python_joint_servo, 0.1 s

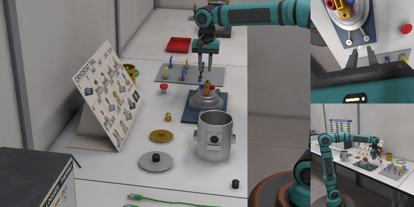R joints 45 -7 108 0 80 66, 431 -364 124, -1 1 -100, 94 -35 -1, 28. Camera 953 1374 827, -16 -89 -44, -99 17 1
arm.servo_j([0.780, -0.120, 1.884, 0.003, 1.389, 1.149])
arm.gripper.move(0.028)

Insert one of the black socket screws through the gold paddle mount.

arm.servo_j([0.875, -0.050, 1.839, -0.002, 1.354, 1.055])
